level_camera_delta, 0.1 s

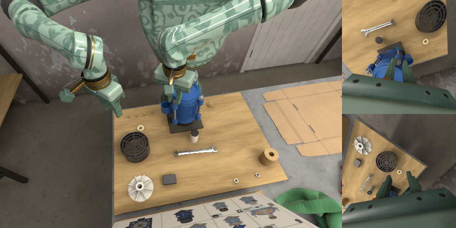R -191 448 344, 1 100 0, -83 0 55, 40. L 2 466 398, -1 100 0, -92 -1 40, 19. Base. Camera 1483, -2 81 59, 100 2 0

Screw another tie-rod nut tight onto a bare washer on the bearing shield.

R500500500 L500498499500464500500 B500500500
